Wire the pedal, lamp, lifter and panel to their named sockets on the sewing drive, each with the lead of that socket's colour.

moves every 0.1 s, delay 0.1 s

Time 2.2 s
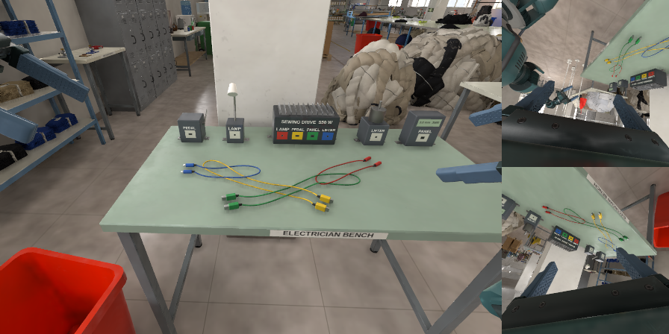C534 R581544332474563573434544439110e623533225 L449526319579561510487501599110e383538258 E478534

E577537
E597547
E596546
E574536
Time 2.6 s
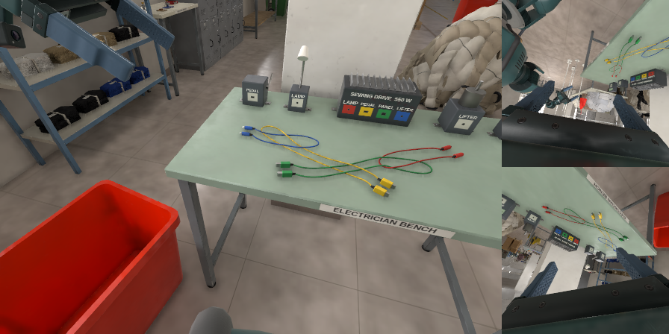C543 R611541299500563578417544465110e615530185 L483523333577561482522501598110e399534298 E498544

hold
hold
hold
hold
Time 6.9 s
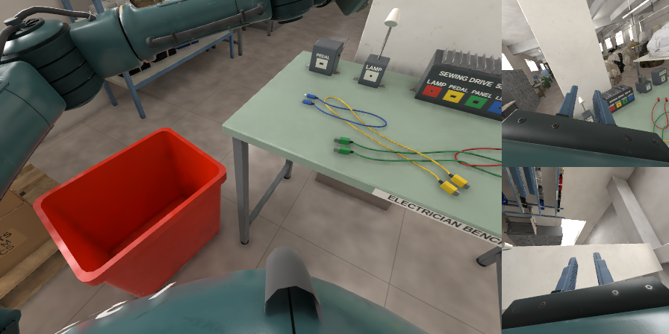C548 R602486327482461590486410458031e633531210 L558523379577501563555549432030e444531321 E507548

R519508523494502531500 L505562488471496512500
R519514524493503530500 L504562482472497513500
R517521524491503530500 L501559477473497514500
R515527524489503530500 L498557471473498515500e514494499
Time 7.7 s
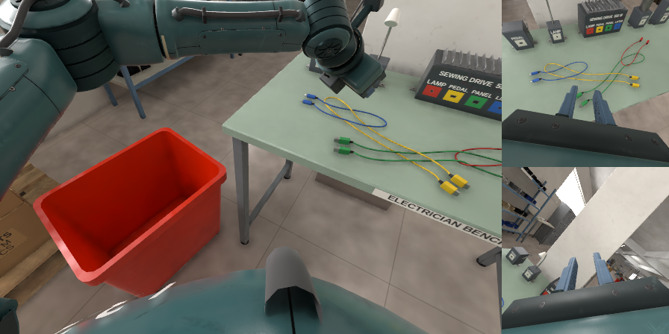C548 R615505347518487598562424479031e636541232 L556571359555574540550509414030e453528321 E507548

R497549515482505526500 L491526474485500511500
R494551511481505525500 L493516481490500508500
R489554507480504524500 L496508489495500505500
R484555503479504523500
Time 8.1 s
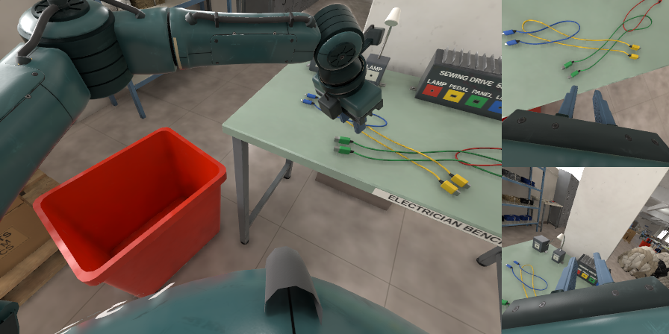C548 R613526353523521595585449491031e634548243 L553581349543587525549501413030e455529320 E507548

R480555498477504521500
R476555494476504520500 L500500501
R473552488475503519500
R470550484474502518500
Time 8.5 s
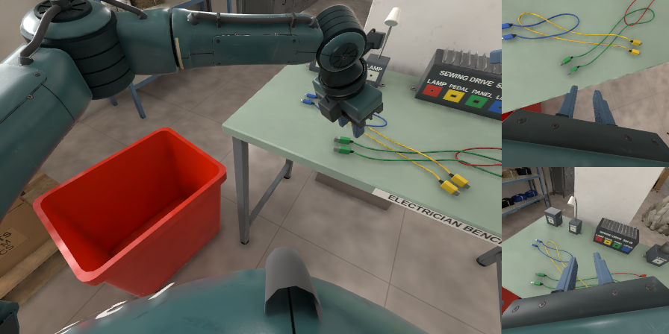C548 R604549351516557581597476498031e632553252 L553581349542587524549500413030e455529320 E507548

R471543481475501515500
R474536481478501511500
R480525483483500508500
R485517487488500506500
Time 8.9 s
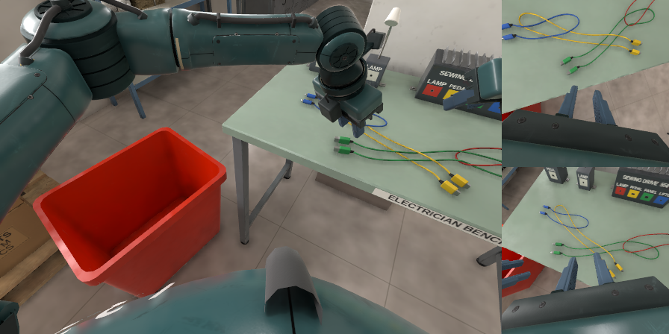C548 R592566344503582557600496501031e629557258 L553581349542587524549500413030e455529320 E507548

R492508493494500503500
hold
R500500500
hold
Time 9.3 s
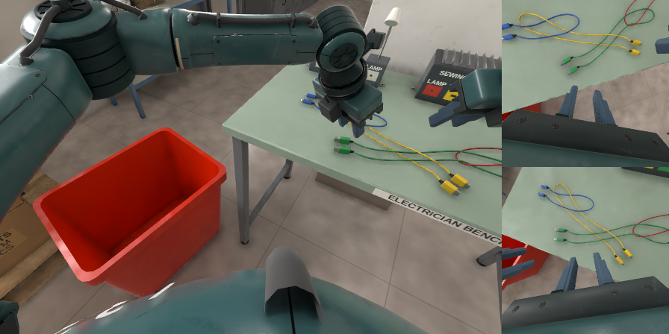C548 R589569341499586550600500502031e628557259 L553581349542587524549500413030e455529320 E507548

hold
B502498498
B506494495
B510490492
B514486489
B517481486
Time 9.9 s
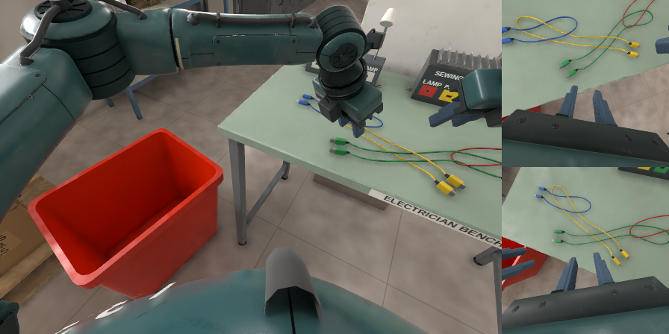C548 R589569341499586550600500502031e629557259 L553581349542587524549500413030e457529321 E507548

B521477482
B524474479
B528471477
B530468475
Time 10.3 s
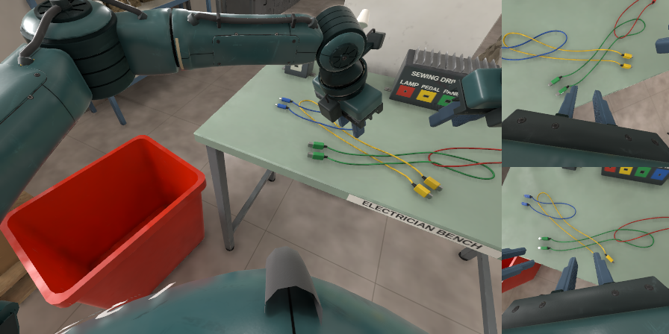C548 R589569341499586550600500502031e630557259 L553581349542587524549500413030e458529322 E507548

B532465473
B534463471
B535462470
B536461469
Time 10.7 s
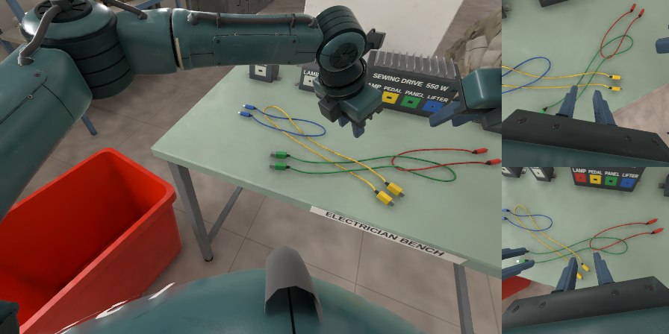C548 R589569341499586550600500502031e631557259 L553581349542587524549500413030e459529323 E507548

B537460468
B538459468
B538460469
B537461469
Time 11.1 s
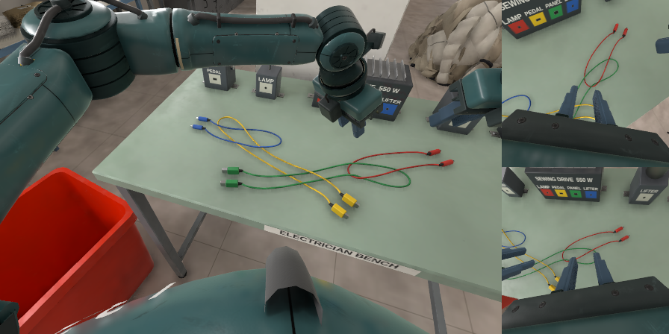C548 R589569341499586550600500502031e631557259 L553581349542587524549500413030e459529323 E507548

B535462470
B533463471
B532465473
B530468475
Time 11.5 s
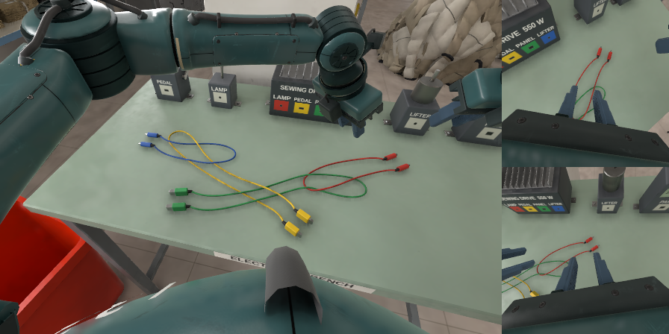C548 R589569341499586550600500502031e630557259 L553581349542587524549500413030e458529322 E507548

B527471477
B524475480
B521478483
B517482486
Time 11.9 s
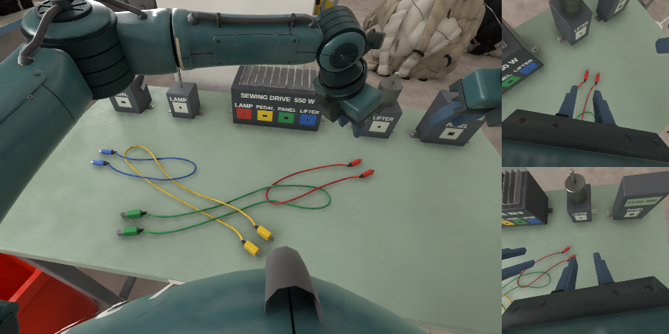C548 R589569341499586550600500502031e629557259 L553581349542587524549501413030e457529322 E507548

B513486488
B509490491
B506494495
hold
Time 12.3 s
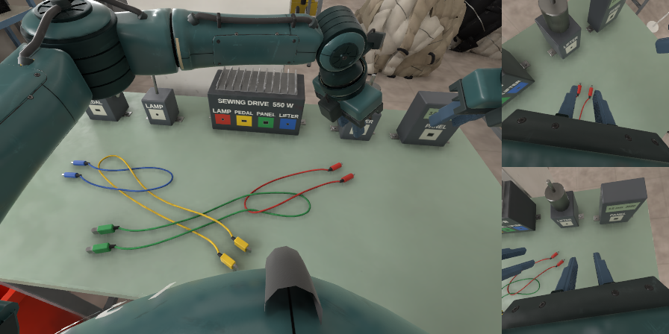C548 R589569341499586550600500502031e628557259 L553581349542587524549500413030e456529321 E507548

hold
hold
hold
hold
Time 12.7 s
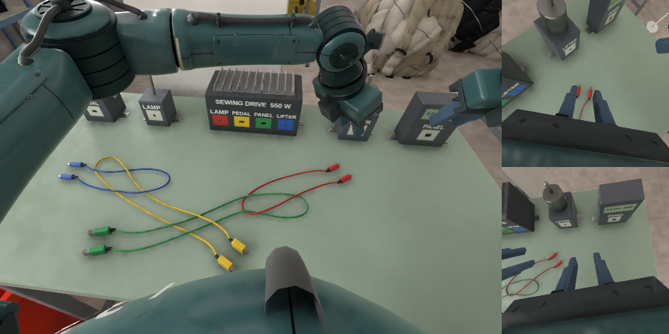C548 R589569341499586550600500502031e628557259 L553581349542587524549500413030e455529320 E507548

hold
L500514501
R500501500 L500528502
L500538503
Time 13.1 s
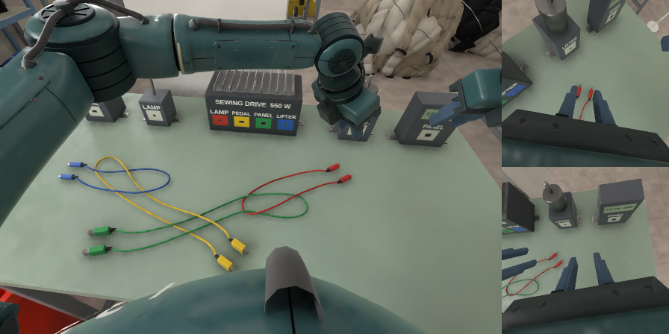C548 R589569341499586550600500502031e628557259 L553586349542587524549500413030e456532321 E507548

L500539502
L500533501
L500523500e502509500
L500512500
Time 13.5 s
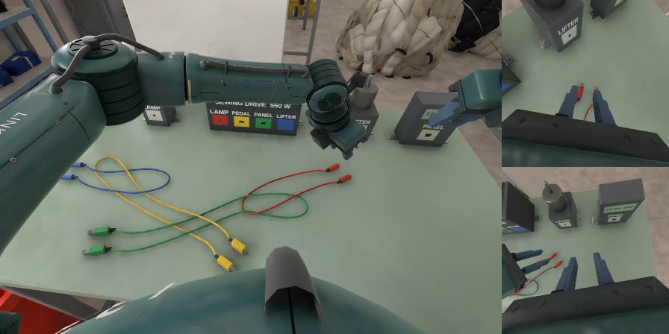C548 R589569341499586550600500502031e628557259 L553600350542587524549500413030e456539321 E507548

hold
hold
hold
L499506501
L497512502
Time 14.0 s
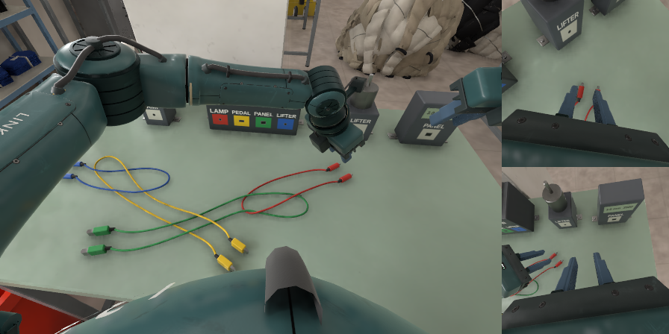C548 R589569341499586550600500502031e628557259 L553600350542587524549500413030e457540321 E507548

L497515502
L498514502
L498515501
L498515501
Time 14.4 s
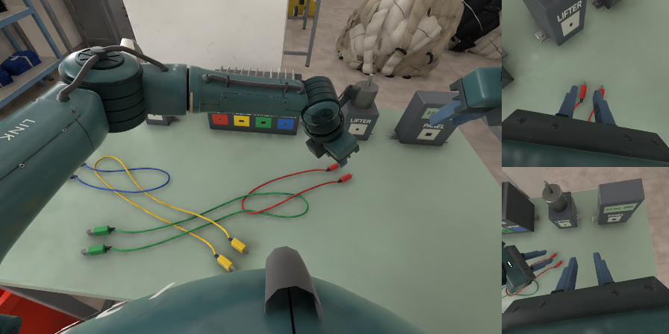C548 R589569341499586550600500502031e628557259 L552607350542587524549500413030e456543321 E507548

L499514501
L500511500
L500508500
L500505500
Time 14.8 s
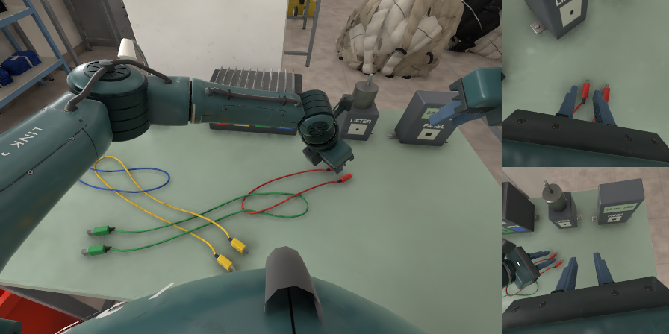C548 R589569341499586550600500502031e628557259 L551612351542587524549500413030e456546320 E507548

L500503500
hold
hold
hold
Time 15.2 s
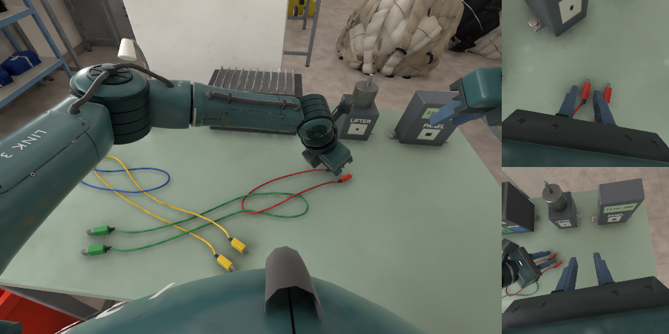C548 R589569341499586550600500502031e628557259 L551613351542587524549500413030e457547320 E507548

L500500500499500500470
hold
hold
hold
hold
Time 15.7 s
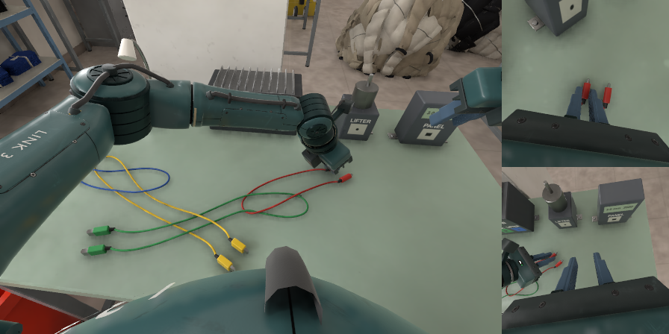C548 R589569341499586550600500502031e628557259 L551613351542587524549500413012e457547320 E507548

hold
L500493500
L498480500500499500500e495486501
L490468502500494500500e490478503
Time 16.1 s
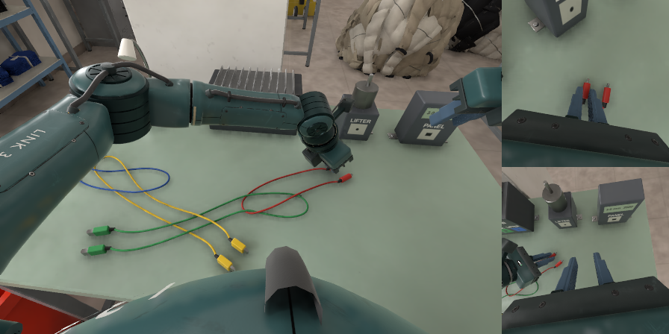C548 R589570341499586550600500502031e628557259 L551610350542587524550500413012e456545321 E507548

L478462506500488500500e480473504
R500501499 L465465509500483500500e472476503
Re500499500 L457469511500481500500e466476501
L452478512500481500500e465483499
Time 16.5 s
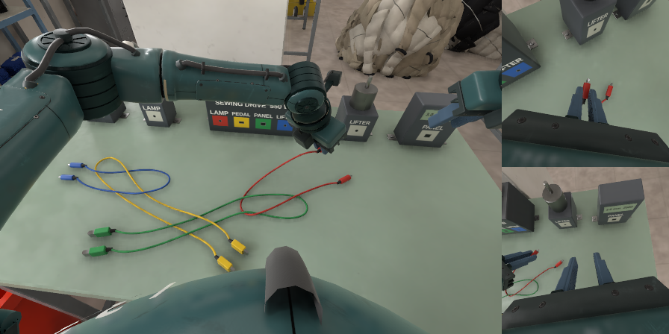C548 R589570341499586550600500502031e628557259 L538596354536587533567500426012e445535322 E507548

L449484513500481500500e464487497
R500499501 L448486514500481500500e464488495
L447489514500481500500e465489493
L448490515499482501500
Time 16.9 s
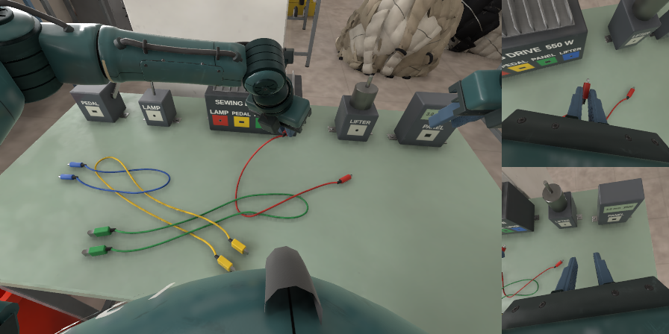C548 R589570341499586550600500502031e628557259 L516589360526587542585500448012e429529320 E507548

L448491516499482501500
L448492516500481500500
L447494518500481500500e472494489
L451496519500483500500
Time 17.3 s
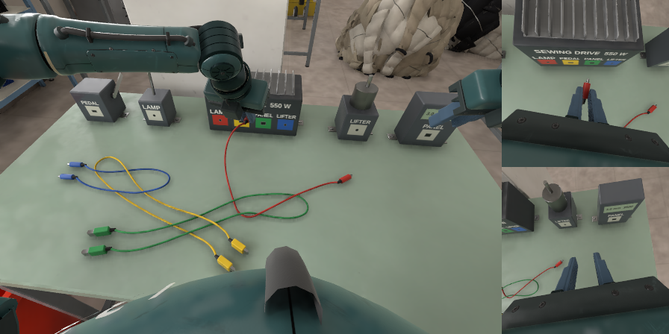C548 R589570341499586550600500502031e628557259 L494586367514587547596500472012e416527315 E507548

L457496519500485500500
L468498518500489501500
L480498517
L491499513
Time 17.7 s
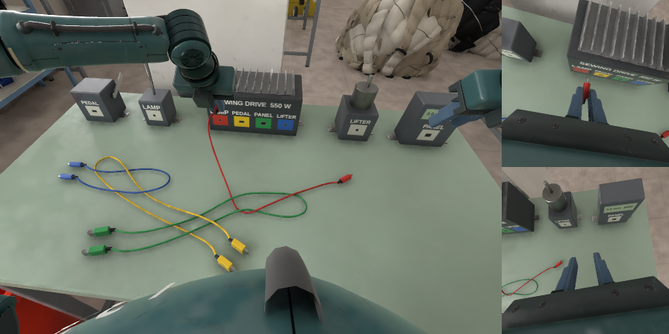C548 R589570341499586550600500502031e628557259 L480585374506587548599500488012e411527313 E507548

L497500506
hold
hold
L499508500
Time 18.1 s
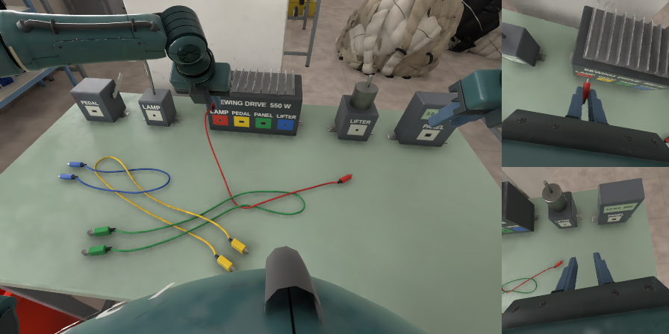C548 R589570341499586550600500502031e628557259 L479585376506587548599501488012e410527313 E507548

L499518499
L498526499
L499529500e501512502
L499531502e502511502
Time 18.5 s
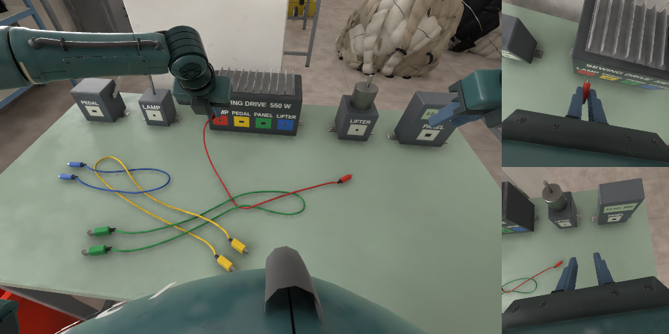C548 R589570341499586550600500502031e628557259 L479594376506587548599501488012e410532313 E507548

L500530504
L500524506
L501516508
L501509508
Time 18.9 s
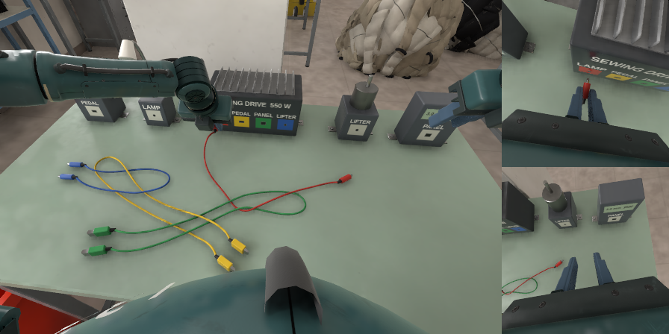C548 R589570341499586550600500502031e628557259 L479604378506587548599501488012e413537315 E507548

L500503507
L500501504
hold
hold
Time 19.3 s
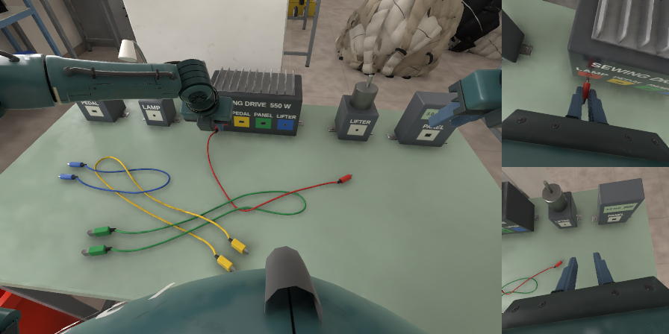C548 R589570341499586550600500502031e628557259 L479605380506587549599501487012e414537315 E507548

hold
L501499501
L501499502
L501499504
L501500506
L501500507
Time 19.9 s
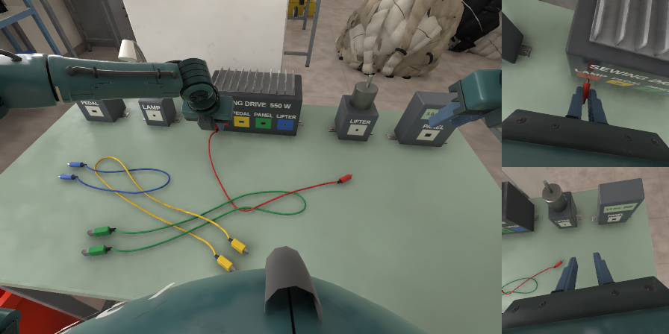C548 R589570341499586550600500502031e628557259 L479605381506587549599501488012e415537316 E507548

L501499507
L502499508
L502499509
L502500511
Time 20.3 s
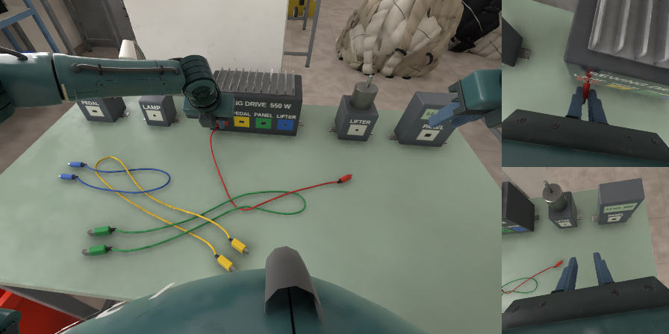C548 R589570341499586550600500502031e628557259 L479605383505588547599501488012e416538316 E507548

L502500513
L502500512
L502499514
hold
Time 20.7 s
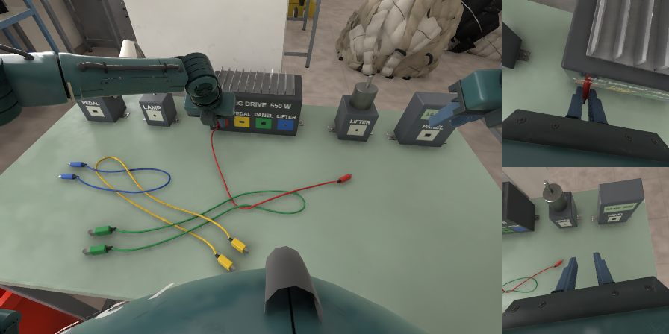C547 R589569341499586551600500502031e628557260 L480605385505589546599501488012e418538317 E507548

L502499514
hold
hold
L501499508
L501499504
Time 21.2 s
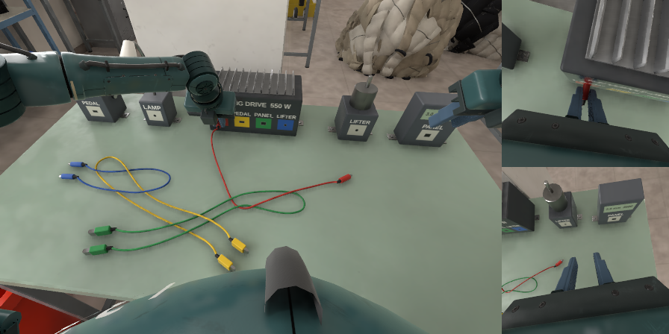C547 R589569341499586551600500502031e628557260 L480605385505589545599501488012e418538317 E507548

L501499501e496496498
L501499499
hold
L501498499
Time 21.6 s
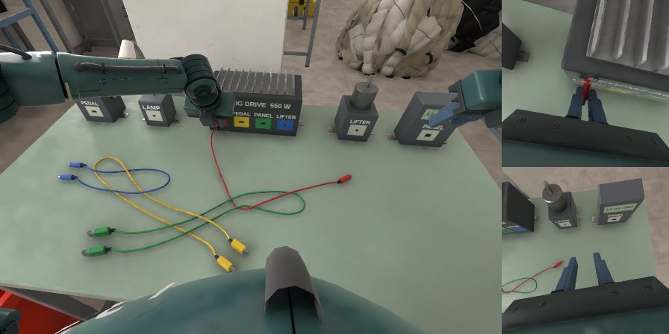C548 R589570341499586550600500502031e628557259 L479606384505588548599501488012e416537316 E507548

hold
hold
L500500500500500500500
hold
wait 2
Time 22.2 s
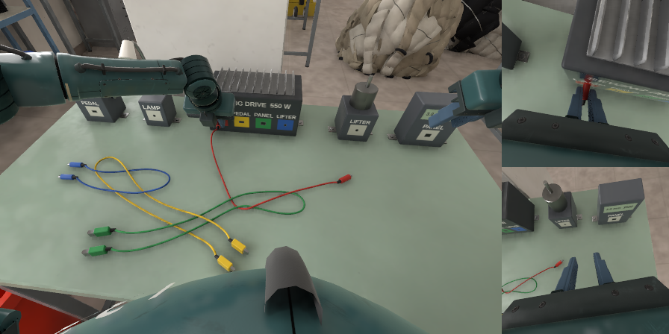C548 R589570341499586550600500502031e628557259 L479606384505587548599501488012e416537316 E507548

L500500499500500500519
hold
hold
hold
hold
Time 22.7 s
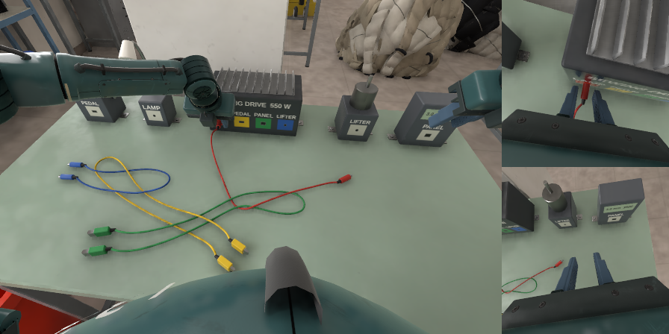C548 R589570341499586550600500502031e628557259 L479606384505587548599501488031e416537316 E507548

hold
L500495498
L501484494
L506474487500502499500
L517471478500507499500
